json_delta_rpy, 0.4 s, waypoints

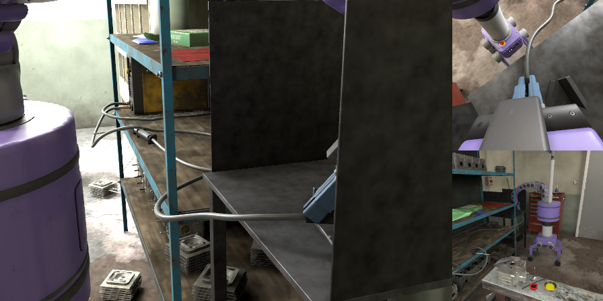R 503 -98 161, -51 34 -79, 55 84 1, 10. Base. Camera 97 -697 470, 38 88 -28, 92 -40 -1

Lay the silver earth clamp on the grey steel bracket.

{"arm": {"position": {"x": 2.8, "y": -1.4, "z": -20.7}, "rotation": {"roll": 0.0, "pitch": -0.3, "yaw": -0.3}, "grip": 0.00}, "base": {"forward": 0.4, "left": 0.4, "turn_left": 0.0}}
